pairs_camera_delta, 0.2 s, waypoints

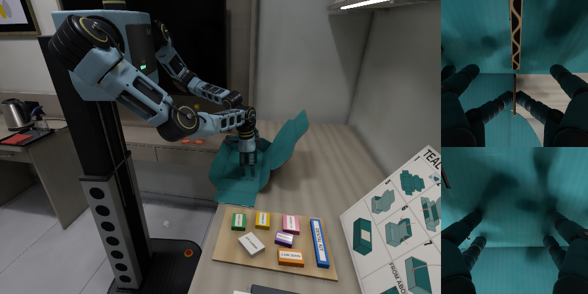R 119 79 968, 15 89 43, 23 -46 86, 79, tips 18 -48 131, 19 48 131, -19 48 131, -19 -48 131. L 157 -16 1083, 48 82 30, 23 -45 86, 86, tips 19 51 131, 19 -51 131, -19 -7 126, -19 7 126. Base. Camera 1389, -2 -89 -46

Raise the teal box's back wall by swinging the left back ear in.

R: position x=+0 y=+10 z=+2 rotation rx=-1.1 ry=+0.5 rz=-0.2 grip=-3 thumb thumb_x=+0 thumb_y=-1 thumb_z=+0 index index_x=+0 index_y=-4 index_z=+2 middle middle_x=+0 middle_y=+0 middle_z=+0 ring ring_x=+0 ring_y=+0 ring_z=+0 | L: position x=-17 y=+14 z=+13 rotation rx=+1.6 ry=-3.1 rz=+5.8 thumb thumb_x=+0 thumb_y=+0 thumb_z=+0 index index_x=+0 index_y=+0 index_z=+0 middle middle_x=+0 middle_y=+11 middle_z=-6 ring ring_x=+0 ring_y=-11 ring_z=-6 | base forward=+0 left=+0 turn_left=+0.0
